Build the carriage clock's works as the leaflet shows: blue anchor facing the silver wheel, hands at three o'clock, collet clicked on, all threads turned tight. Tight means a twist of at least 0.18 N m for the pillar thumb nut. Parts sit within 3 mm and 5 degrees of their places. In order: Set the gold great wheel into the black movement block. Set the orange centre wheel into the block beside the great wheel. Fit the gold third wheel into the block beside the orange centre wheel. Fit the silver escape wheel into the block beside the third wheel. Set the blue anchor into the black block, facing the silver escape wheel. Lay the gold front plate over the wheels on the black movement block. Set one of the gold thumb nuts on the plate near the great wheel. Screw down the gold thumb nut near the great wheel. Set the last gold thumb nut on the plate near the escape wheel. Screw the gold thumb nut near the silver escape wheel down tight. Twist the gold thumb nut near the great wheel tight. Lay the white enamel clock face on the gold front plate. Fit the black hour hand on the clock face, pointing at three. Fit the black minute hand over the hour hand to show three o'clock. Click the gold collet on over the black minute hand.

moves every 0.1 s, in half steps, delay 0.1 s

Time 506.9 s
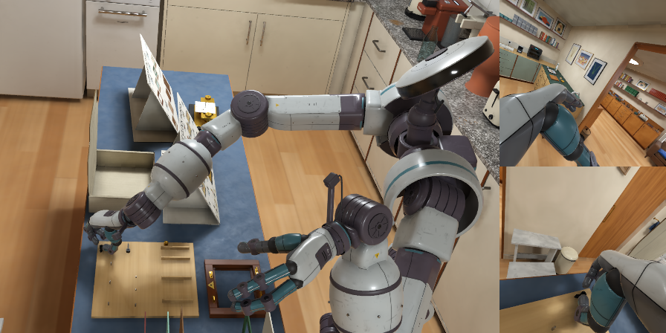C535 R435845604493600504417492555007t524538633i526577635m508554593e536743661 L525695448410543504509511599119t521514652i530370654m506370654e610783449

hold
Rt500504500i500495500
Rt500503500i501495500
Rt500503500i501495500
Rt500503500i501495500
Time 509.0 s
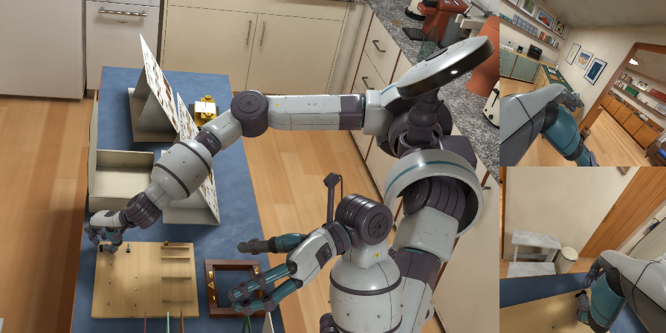C535 R436845604493600504417492555007t524539633i526578636m509554591e536743661 L525695448410543504509511599119t521514652i530370654m506370654e610783449

hold
Rm500500502
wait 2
R498502501
R496504505
R496504505
R496502505
hold
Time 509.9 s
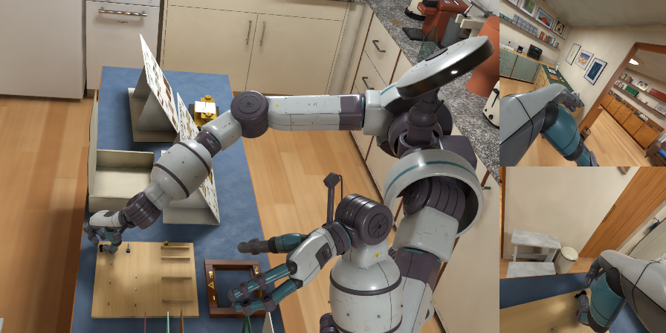C535 R435846605493600504417492555007t524539633i527578636m509554593e536743661 L525695448410543504509511599119t521514652i530370654m506370654e610783449

hold
R500500500
hold
Rt500502500i500498500
Rt500505500i500495500
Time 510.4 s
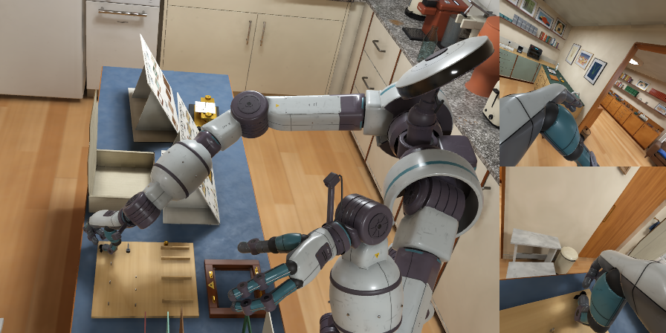C535 R435846605493600504417492555007t524539633i527578636m509554593e536743661 L525695448410543504509511599119t521514652i530370654m506370654e610783449

Ri500495500
Rt500504500i500495500
Rt500503500i501495500
Rt500503500i501495500
Rt500499499i500499499
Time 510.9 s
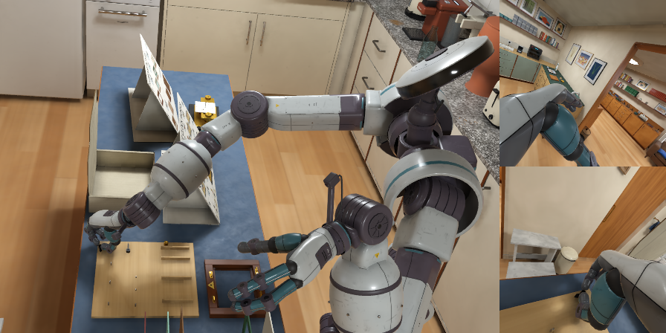C535 R435846605493600504417492555000t524544634i527571636m509554593e536743661 L525695448410543504509511599119t521514652i530370654m506370654e610783449

R500502500t500501498i500498498m500500498
Rm500500496
Rt501503499i501497499
Rm500500496
Rm500500497
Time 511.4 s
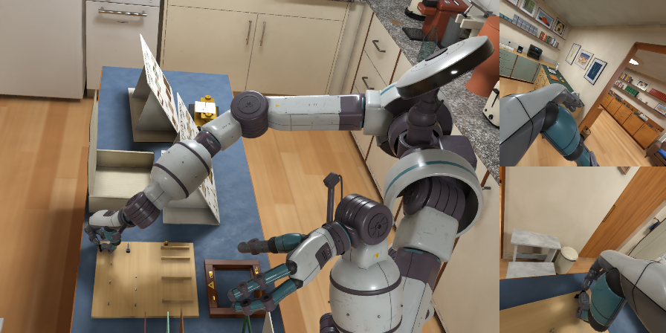C535 R435846605493600504417492555000t524543633i527571635m509554589e536743661 L525695448410543504509511599119t521514652i530370654m506370654e610783449

Rt500502499i500497499m500500497
R500500500t500503499
R500492500t500504499i500496498m500500497
R500482500m500500497
R500464500m500500497
